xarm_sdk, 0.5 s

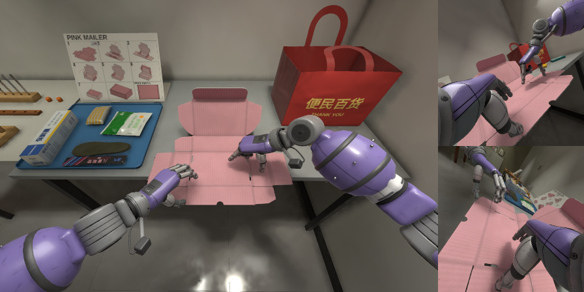R 509 -90 798, 5 8 -100, 35 93 10, 65, tips 15 -7 124, 15 101 125, 6 44 74, -10 40 66. L 414 92 806, 33 -42 -85, -79 37 -49, 64, tips 15 -8 124, 21 -88 125, 4 -86 125, -12 -87 122. Base. Head 0 49. Camera 178 0 1265, 66 0 -75, 0 -100 0
right.set_servo_cartesian([509.1, -90.3, 798.2, 174.5, 0.9, 159.4])
right.set_gripper_position(574)
right.move_thumb(15.1, -7.3, 123.9)
right.move_index(14.6, 101.4, 125.1)
right.move_middle(6.1, 43.7, 74.3)
right.move_ring(-10.1, 40.0, 65.9)
left.set_servo_cartesian([414.3, 92.1, 805.7, -149.9, -12.0, -122.0])
left.set_gripper_position(566)
left.move_thumb(15.4, -7.9, 124.2)
left.move_index(20.6, -87.5, 125.4)
left.move_middle(4.3, -86.2, 125.4)
left.move_ring(-12.3, -87.0, 121.9)
base.move(0.0, 0.0, 0.0)
head.move(-0.1, 48.7)

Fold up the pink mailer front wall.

right.set_servo_cartesian([529.1, -40.7, 778.1, 179.5, -0.1, 173.5])
right.set_gripper_position(576)
right.move_thumb(15.0, -7.4, 123.9)
right.move_index(14.6, 101.5, 125.1)
right.move_middle(6.1, 43.7, 73.8)
right.move_ring(-10.1, 40.2, 65.6)
left.set_servo_cartesian([398.4, 61.6, 768.4, -143.9, -18.0, -117.1])
left.set_gripper_position(530)
left.move_thumb(15.5, -10.1, 124.3)
left.move_index(20.6, -84.0, 125.5)
left.move_middle(4.3, -84.8, 125.4)
left.move_ring(-12.3, -84.8, 121.9)
